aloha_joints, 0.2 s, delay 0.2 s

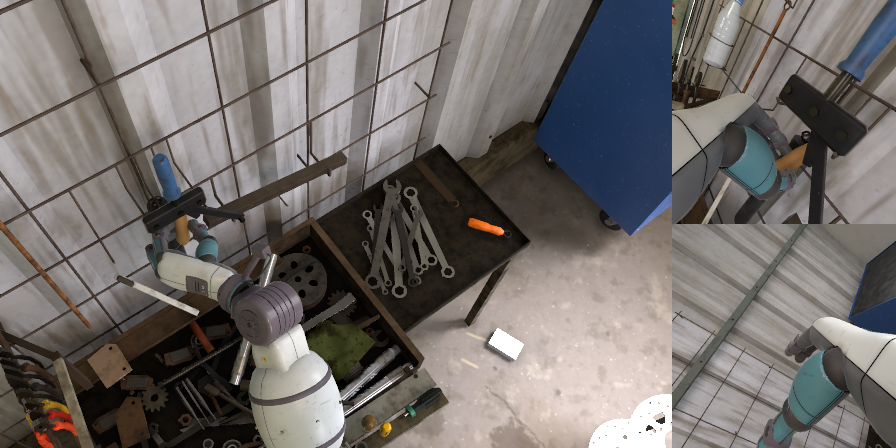R joints 77 37 -25 135 -140 65 -55, 645 -29 833, 32 95 -1, 95 -32 -3, 119, tips 21 -14 152, 30 130 154, 6 130 155. L joints 25 13 36 120 -25 -62 100, 567 722 413, 83 38 -41, 37 -92 -10, 18, tips 21 -37 153, 29 -76 154, 6 -76 154. Torso joints 476. Camera 60 396 1495, 46 5 -89, 16 -99 3
[0.430, 0.222, 0.636, 2.088, -0.435, -1.076, 1.738, 0.15, 0.021, -0.037, 0.153, 0.029, -0.076, 0.154, 0.006, -0.076, 0.154, 1.346, 0.649, -0.438, 2.353, -2.450, 1.141, -0.963, 1.00, 0.021, -0.014, 0.152, 0.030, 0.130, 0.154, 0.006, 0.130, 0.155, 0.476]

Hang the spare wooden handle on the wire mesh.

[0.429, 0.222, 0.636, 2.089, -0.434, -1.075, 1.738, 0.17, 0.021, -0.036, 0.153, 0.030, -0.077, 0.154, 0.005, -0.077, 0.154, 1.346, 0.649, -0.438, 2.353, -2.451, 1.141, -0.962, 1.00, 0.021, -0.014, 0.152, 0.030, 0.130, 0.154, 0.006, 0.130, 0.155, 0.476]
